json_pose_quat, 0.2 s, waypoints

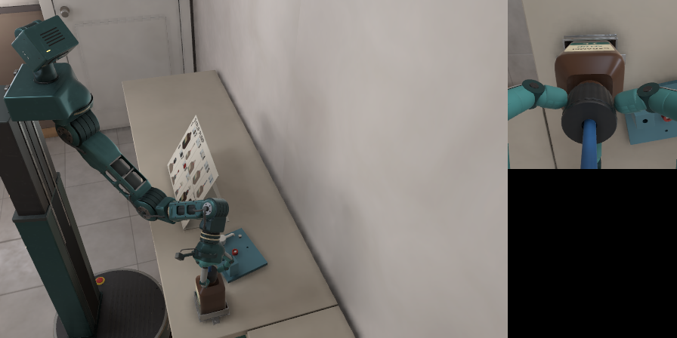R 472 -346 180, 0 0 -100, 35 94 0, 48, tips 0 -35 140, 27 15 136, -27 15 136. Base. Camera 463 -1207 1377, 12 75 -66, 99 -13 3
{"arm": {"position": [0.472, -0.346, 0.180], "rotation": [0.001, -0.179, -0.984, -0.001], "gripper": 0.048, "thumb": [0.000, -0.035, 0.140], "index": [0.027, 0.015, 0.136], "middle": [-0.027, 0.015, 0.136]}, "base": [0.000, 0.000, 0.000]}

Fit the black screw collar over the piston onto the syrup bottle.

{"arm": {"position": [0.471, -0.346, 0.181], "rotation": [0.000, 0.258, -0.966, -0.001], "gripper": 0.049, "thumb": [0.000, -0.032, 0.138], "index": [0.028, 0.016, 0.138], "middle": [-0.027, 0.015, 0.138]}}
